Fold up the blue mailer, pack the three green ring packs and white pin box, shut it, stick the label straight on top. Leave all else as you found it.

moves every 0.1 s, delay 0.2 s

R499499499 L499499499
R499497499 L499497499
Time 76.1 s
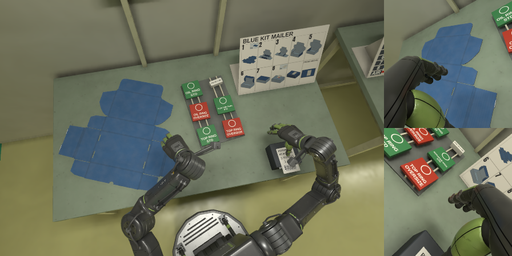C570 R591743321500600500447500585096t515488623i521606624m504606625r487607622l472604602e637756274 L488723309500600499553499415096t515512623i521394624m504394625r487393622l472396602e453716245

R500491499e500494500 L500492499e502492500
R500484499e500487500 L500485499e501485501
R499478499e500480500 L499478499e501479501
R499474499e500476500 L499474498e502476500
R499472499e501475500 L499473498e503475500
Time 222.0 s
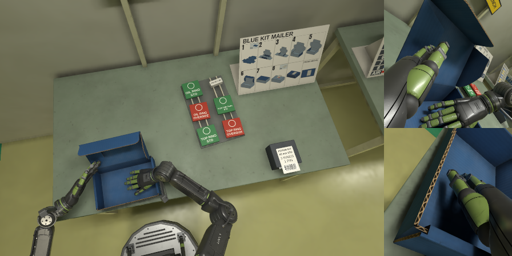C570 R450786286504600502401505486029t556604574i528643597m504654601r484643600l460623585e529757251 L406750275600508502501506400028t555396575i527356597m504350606r481354595l459376584e345771178

R503508508r499502497 L495492474500508500500m500497497r500500501l500499499
R503508509m499474520r500500501 L491493476500510500500m500497496r504503505l500500499
R502509510m495475520r500498503 L486494478500511500500m500496495r505504506l500501500
R502509510500501493500m492476519 L484494480500512500500
R502508510i499501499m489477519 L483493481500512500500
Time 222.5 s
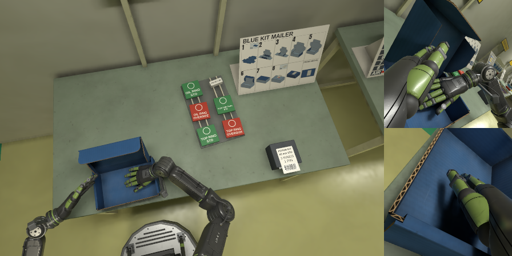C570 R448786290504600501401504484028t556604574i527643597m515651604r482646596l460623585e527756254 L402746260599508488488506401028t555396575i527357597m504349605r480353594l460377584e341767171

R501506506500502495500i499501499m487478518 L480489484
R499503501499502496500i499501499m487479517 L476485488499500500500r500501501l500500501
R499500498499502496500i499499500m487479516 L474482489499496500500
R499497499500502497500m489480514 L474482489500496500500
R500494500m491483511 L475481488500496500500
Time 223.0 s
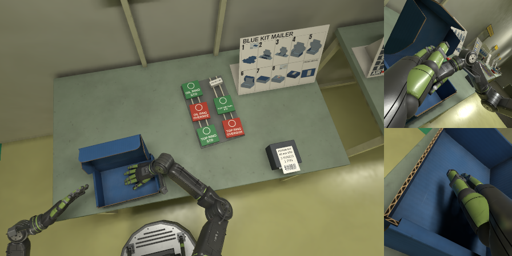C570 R447784291501600500401501483026t556604574i527644596m510645610r483645598l460623585e525756254 L390740251597508479478505403029t555396575i527357597m504348604r482355598l460377585e336762165

R502490500500502496500m495489507 L477483488501496501500
R506477496m497495503 L487495486505498508500l500500499
R510463491500501499500m498501499 L498509483509499517500
R517458488500502503500m504515489 L504516480512499522500
R526462488499504507500m506517488 L506517480513500523500
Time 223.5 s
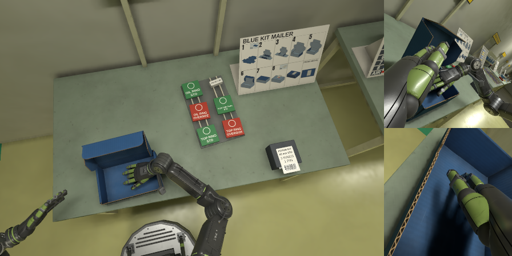C570 R447779291503600500401503485017t556604574i526643597m499630621r483645598l460623585e526754256 L379734245598513486484507401029t555396575i527357597m504347604r482355598l460378586e334758159

R536473488498506512500m505513489 L506517480513500523500
R544483489498508516500m502509491 L506517480512500523500
R549489488499509518500m501506493 L506518480512500523500
R548489490499510518500 L506516483513500523500
R533485500501514514500 L499505504513497519500
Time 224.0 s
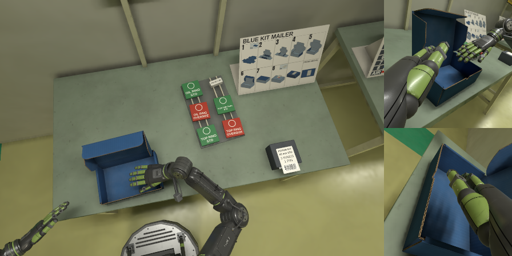C570 R464761284483599499402483495028t556604574i526643597m504651605r483645598l460623585e549751241 L381746234581558496478523405029t555396575i527357597m504347604r482355598l460378585e339758145

R517480512503519510500 L491492528513494516500e484493515
R508478519503521509500 L486486542513493514500l500500501
R506477520503521509500 L485485544513492513500
R507477518504521508500 L486485543513492513500
R508476517504521508500 L487484542514492513500
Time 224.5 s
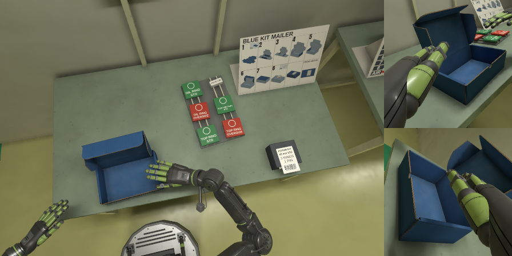C570 R476751288462592512411460524029t556604574i526643597m505653602r482645598l460623585e561748226 L377746244557580519476538411029t556396575i527357597m504347604r482355598l460377585e333754152

R507476517504521508500e501504492 L487484542514492514500
R506477517504522509500 L487485542514492514500
R505477517504522508500 L487486542514492513500l500500499e492495529
R505478517504520508500 L488487541514492512500
R503485511503513505500 L492491527509495508500
